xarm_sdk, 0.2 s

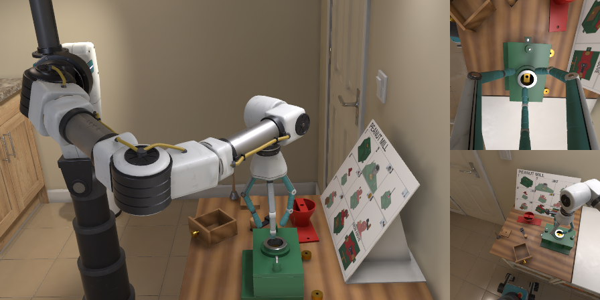R 505 -217 132, 2 2 -100, 87 -50 1, 51, tips 0 -32 199, 28 16 200, -28 16 200. Camera 430 -1231 779, -2 92 -40, 100 0 -6
arm.set_servo_cartesian([504.7, -216.9, 132.4, 179.5, -1.6, 60.0])
arm.set_gripper_position(248)
arm.move_thumb(0.0, -31.7, 199.3)
arm.move_index(27.6, 16.0, 199.7)
arm.move_middle(-27.9, 16.0, 199.7)

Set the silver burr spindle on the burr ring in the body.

arm.set_servo_cartesian([487.4, -163.9, 138.4, 178.3, -6.0, 60.1])
arm.set_gripper_position(159)
arm.move_thumb(0.0, -23.5, 198.8)
arm.move_index(19.2, 11.1, 198.7)
arm.move_middle(-19.1, 11.1, 198.7)
